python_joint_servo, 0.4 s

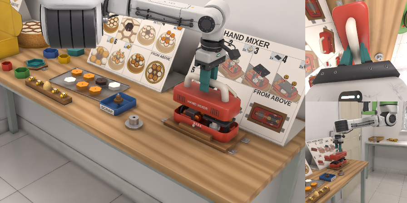R joints -48 83 98 117 100 86 19, 812 -23 165, 0 0 -100, -100 -2 0, 26. Torso joints 532. Base. Camera -162 -635 722, 67 57 -48, 66 -75 3
arm.servo_j([-0.841, 1.443, 1.716, 2.038, 1.745, 1.497, 0.339])
arm.gripper.move(0.026)
torso.move(0.532)
base.move(0.000, 0.000, 0.000)

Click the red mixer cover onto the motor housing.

arm.servo_j([-0.830, 1.411, 1.761, 2.002, 1.797, 1.464, 0.352])
arm.gripper.move(0.001)
